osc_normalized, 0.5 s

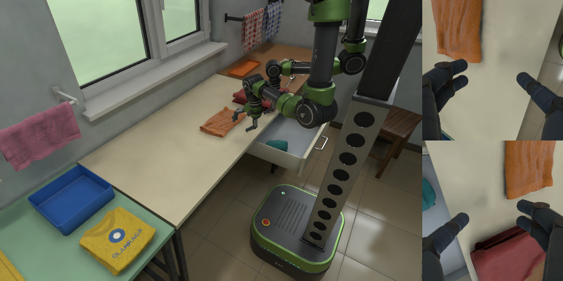R 366 -104 254, 48 0 -88, 88 0 48, 61, tips 0 -40 145, 12 39 147, -12 39 147. L 372 93 255, 48 -1 -88, -88 1 -48, 63, tips 0 40 146, 12 -40 147, -12 -40 147. Base. Camera -108 1026 979, 46 -64 -62, -82 -57 -3

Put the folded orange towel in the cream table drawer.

[0.196, 0.007, -0.076, 0.006, 0.179, -0.019, 0.00, 0.000, -0.008, 0.000, 0.000, 0.000, 0.000, 0.000, 0.000, 0.000, 0.200, 0.001, -0.077, 0.012, 0.191, -0.014, 0.00, 0.000, 0.000, 0.000, 0.000, 0.000, 0.000, 0.000, 0.000, 0.000, 0.000, 0.000, 0.000]
